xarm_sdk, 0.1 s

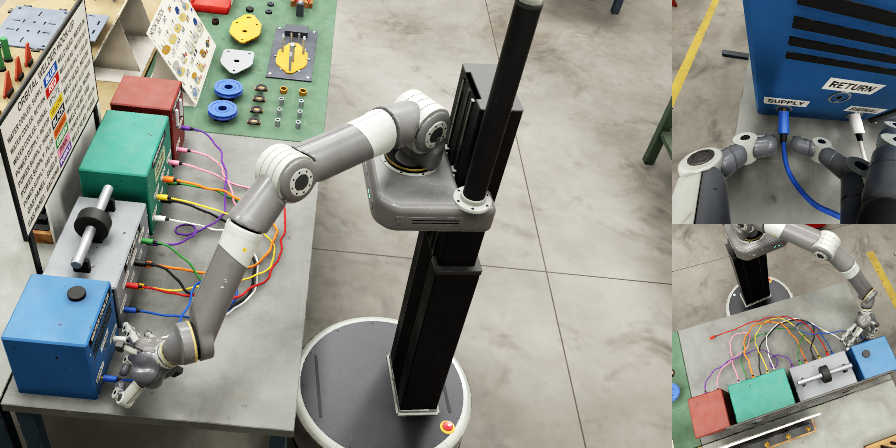R 733 375 35, 63 -20 -75, -15 -98 14, 15, tips 0 -20 158, 30 124 158, 0 18 161, -30 126 155. Base. Camera 465 1417 1490, -13 -73 -67, -99 8 9
arm.set_servo_cartesian([733.4, 375.1, 34.6, 169.5, -40.2, -1.8])
arm.set_gripper_position(81)
arm.move_thumb(0.0, -20.3, 157.6)
arm.move_index(30.3, 124.0, 157.7)
arm.move_middle(0.0, 17.6, 161.3)
arm.move_ring(-30.3, 126.5, 155.3)
base.move(0.0, 0.0, 0.0)

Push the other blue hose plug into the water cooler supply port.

arm.set_servo_cartesian([731.8, 375.7, 33.9, 169.0, -40.3, -1.8])
arm.set_gripper_position(77)
arm.move_thumb(0.0, -19.8, 157.7)
arm.move_index(30.3, 125.5, 157.2)
arm.move_middle(0.0, 17.9, 161.3)
arm.move_ring(-30.3, 125.5, 156.2)
